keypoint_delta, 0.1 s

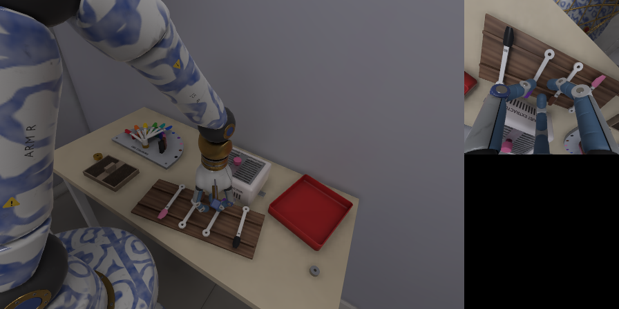R -8 494 386, 0 100 0, -91 0 41, 22, tips 0 -19 147, 16 10 147, -16 9 147. Base. Camera 1323, 6 64 77, 100 -9 0

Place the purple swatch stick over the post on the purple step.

R502527496506500498498501500t500500500i500500501m500501500 B500500500
